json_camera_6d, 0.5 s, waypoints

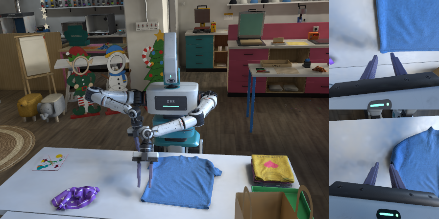R -128 264 1840, 18 95 25, 90 -6 -43, 36. L -102 382 1537, -3 97 -23, 100 1 -7, 44. Base. Camera 1725, -4 -93 -35
{"right": {"position": [-0.128, 0.264, 1.840], "rotation": [0.392, -0.304, 0.868, 0.902, -0.061, -0.428], "gripper": 0.036}, "left": {"position": [-0.102, 0.382, 1.537], "rotation": [0.068, 0.229, 0.971, 0.997, 0.011, -0.073], "gripper": 0.044}, "base": [0.000, 0.000, 0.000]}

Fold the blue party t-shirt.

{"right": {"position": [-0.091, 0.312, 1.852], "rotation": [0.228, -0.300, 0.926, 0.959, -0.096, -0.267], "gripper": 0.032}, "left": {"position": [-0.109, 0.427, 1.553], "rotation": [0.155, 0.242, 0.958, 0.988, -0.049, -0.148], "gripper": 0.044}, "base": [0.000, 0.000, 0.000]}
